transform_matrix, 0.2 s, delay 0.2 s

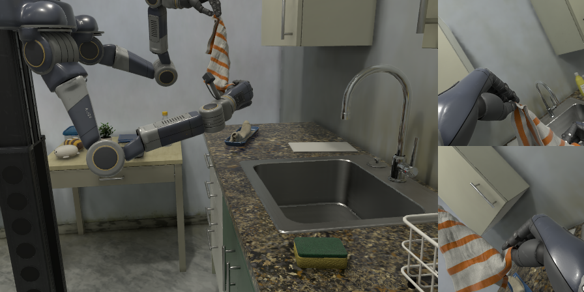R 585 -15 1201, -3 100 8, 95 0 30, 0, tips 14 44 124, 23 50 126, 2 47 125, -13 47 122, -28 49 109. L 533 53 1424, 56 -39 -73, -71 23 -66, 0, tips 13 -47 123, 22 -54 127, 3 -47 125, -13 -47 122, -28 -49 109. Base. Camera 380 -1194 1334, 12 95 -27, 99 -13 -1
right matrix: -0.301 0.953 -0.027 0.585 -0.081 0.002 0.997 -0.015 0.950 0.302 0.077 1.201; gripper: 0.000; thumb: 0.014 0.044 0.124; index: 0.023 0.050 0.126; middle: 0.002 0.047 0.125; ring: -0.013 0.047 0.122; little: -0.028 0.049 0.109
left matrix: -0.424 -0.712 0.560 0.533 -0.893 0.227 -0.389 0.053 0.150 -0.665 -0.732 1.424; gripper: 0.000; thumb: 0.013 -0.047 0.123; index: 0.022 -0.054 0.127; middle: 0.003 -0.047 0.125; ring: -0.013 -0.047 0.122; little: -0.028 -0.049 0.109
base: 0.000 0.000 0.000

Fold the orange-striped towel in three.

right matrix: -0.290 0.955 0.057 0.578 0.223 0.010 0.975 -0.064 0.931 0.295 -0.216 1.231; thumb: 0.019 0.077 0.106; index: 0.018 0.029 0.116; middle: 0.005 0.039 0.120
left matrix: -0.408 -0.771 0.489 0.536 -0.888 0.210 -0.409 0.056 0.212 -0.602 -0.770 1.389; thumb: 0.019 -0.076 0.106; index: 0.019 -0.032 0.116; middle: 0.005 -0.039 0.120; ring: -0.013 -0.048 0.122
